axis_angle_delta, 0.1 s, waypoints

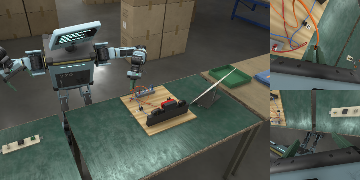R 418 -306 1165, 4 41 -91, 35 -86 -37, 110. L 401 384 968, 40 -29 -87, 34 -83 44, 10. Base. Camera 1623 -102 1897, -75 31 -58, 36 93 4

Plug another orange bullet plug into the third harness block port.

right position: 0.0 0.0 0.0; rotation: -0.85 0.31 -0.42 0.4
left position: -2.0 3.1 0.2; rotation: 0.53 -0.55 -0.64 8.5; gripper: 0.0
base: 0.0 0.0 0.0
